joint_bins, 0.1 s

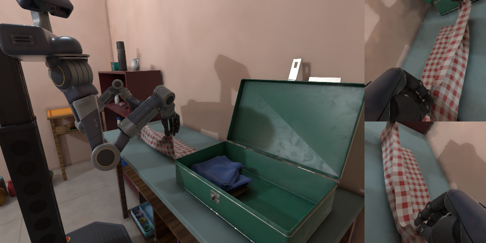R joints 59 26 -46 108 53 -96 -41, 437 -221 138, 3 4 -100, 65 76 5, 0, tips 16 47 122, 26 53 125, 4 54 125, -13 47 122, -28 50 109. L joints 20 17 -14 112 36 -99 -38, 438 146 141, 4 -4 -100, -66 75 -5, 0, tips 15 -51 120, 23 -54 124, 3 -53 124, -13 -50 121, -28 -52 109. Torso joints 592. Base. Camera 5 -975 450, 54 79 -28, 82 -57 -3

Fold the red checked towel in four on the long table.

122 134 129 120 129 130 130 0 128 128 128 128 128 128 128 128 128 128 128 128 128 128 128 126 136 127 118 128 127 129 1 128 128 128 128 128 128 128 128 128 128 128 128 128 128 128 128 128 128 128
